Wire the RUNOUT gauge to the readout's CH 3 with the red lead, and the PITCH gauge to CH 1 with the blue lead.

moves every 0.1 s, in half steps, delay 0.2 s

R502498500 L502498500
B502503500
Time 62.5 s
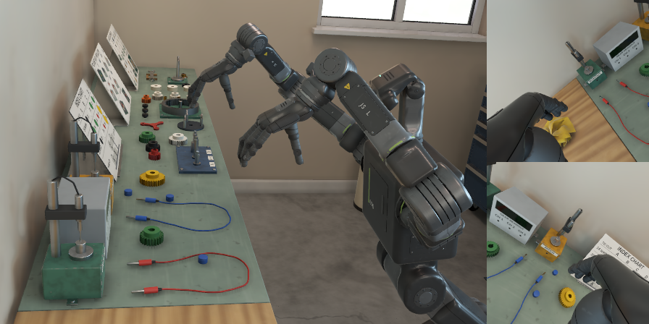C522 R486620649500600500401500489096t515488623i521606624m504606625r487607622l472604602e553617699 L522607520500600500599500511096t515512623i521394624m504394625r487393622l472396602e592601474

B506512501
B512524503
B519536505
B524546506
B527553507
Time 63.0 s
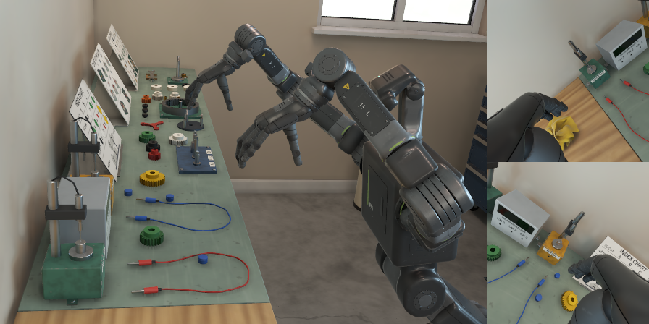C522 R482620640500600499401500489096t515488623i521606624m504606625r487607622l472604602e548617689 L520607512500600499599500511096t515512623i521394624m504394625r487393622l472396602e590601465

B529556507
B530557507
B529555506
B526550506
B523544506
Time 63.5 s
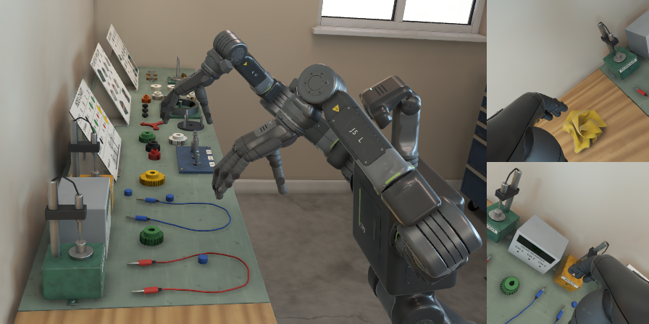C522 R469620604501600500401501486096t515488623i521606624m504606625r487607622l472604602e534617657 L509607477501600500599499514096t515512623i521394624m504394625r487393622l472396602e581601434

B518535505
B512524503
B505511501
hold
hold
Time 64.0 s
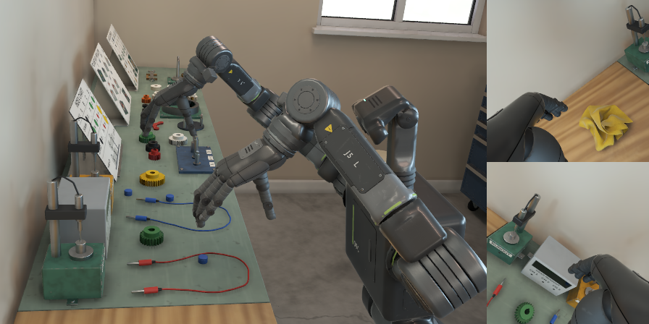C522 R462620584501600501401501485096t515488623i521606624m504606625r487607622l472604602e527617639 L505608457501600501599499515096t515512623i521394624m504394625r487393622l472396602e577601416

hold
hold
hold
hold
hold
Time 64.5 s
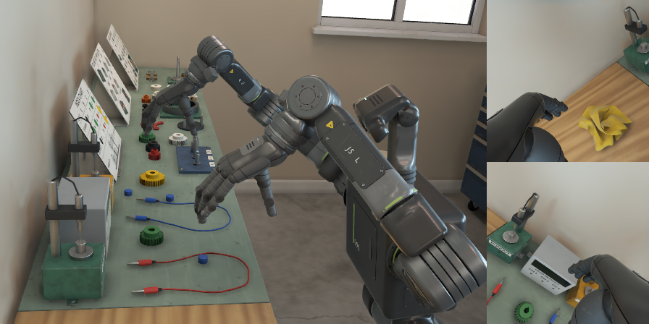C522 R462620585500600500401500485096t515488623i521606624m504606625r487607622l472604602e527617639 L505607459501600500599499515096t515512623i521394624m504394625r487393622l472396602e577601416

hold
hold
hold
hold
Ri499500500m500496500
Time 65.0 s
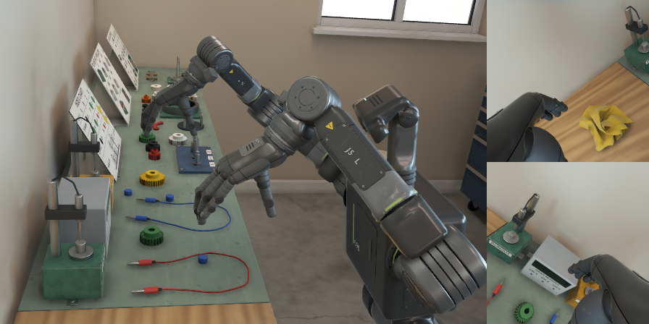C522 R462620586500600500401500485096t515488623i521606624m504606625r487607622l472604602e527617639 L505607459500600500599500515096t515512623i521394624m504394625r487393622l472396602e577601416

Ri497500500m500476497r500484501l500495502
Ri496500500m501450480r500456492l502471507
Ri495500500m502446456r502439465l506443491
Rm502468457r503454448l507443463
Rm501489475l504469455
Rr501497482l500493469
